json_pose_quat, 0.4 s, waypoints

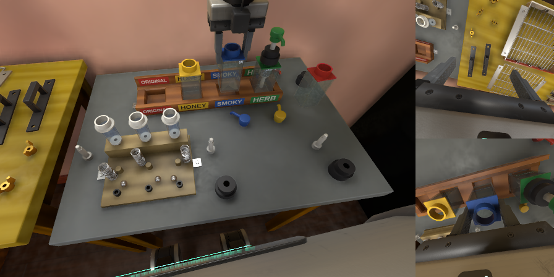R 514 -154 938, 0 0 -100, -6 -100 0, 52. L 413 372 1106, 0 0 -100, 0 100 0, 110. Base. Head -11 56. Camera 110 -14 1210, 55 -11 -83, -20 -98 0
{"right": {"position": [0.514, -0.154, 0.938], "rotation": [0.001, 1.000, -0.031, -0.002], "gripper": 0.052}, "left": {"position": [0.413, 0.372, 1.106], "rotation": [0.000, -0.001, 1.000, 0.000], "gripper": 0.110}, "base": [0.000, 0.000, 0.000], "head": [-0.199, 0.979]}

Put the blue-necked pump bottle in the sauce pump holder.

{"right": {"position": [0.518, -0.154, 0.934], "rotation": [0.001, 1.000, -0.029, -0.002], "gripper": 0.048}, "left": {"position": [0.412, 0.372, 1.106]}}
